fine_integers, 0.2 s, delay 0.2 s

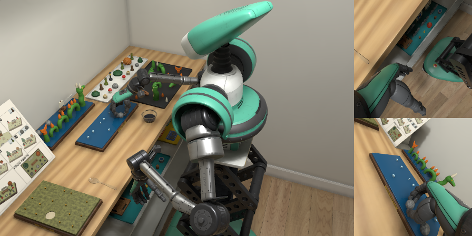R 510 -88 40, 8 4 -100, 85 51 9, 20, tips 15 27 123, 24 63 126, 6 61 125, -10 43 56, -22 42 51. L 179 268 -28, -61 10 -79, -75 26 61, 96, tips 15 12 123, 21 -106 124, 4 -106 125, -13 -107 122, -28 -104 102. Base. Camera -190 1032 1035, 27 -74 -62, -94 -35 1
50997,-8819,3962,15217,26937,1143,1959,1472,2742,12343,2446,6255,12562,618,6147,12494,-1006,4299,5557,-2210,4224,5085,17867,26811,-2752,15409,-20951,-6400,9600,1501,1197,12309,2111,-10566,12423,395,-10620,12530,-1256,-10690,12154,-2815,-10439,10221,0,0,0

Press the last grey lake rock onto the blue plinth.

51046,-8844,3929,15225,26933,1143,499,1756,5162,11556,2187,4925,12058,547,5110,12062,-1015,4312,5523,-2174,4231,5100,18064,26807,-2775,15394,-20933,-6418,9600,1500,1197,12309,2112,-10566,12424,394,-10619,12530,-1257,-10691,12154,-2815,-10438,10222,9,20,-1
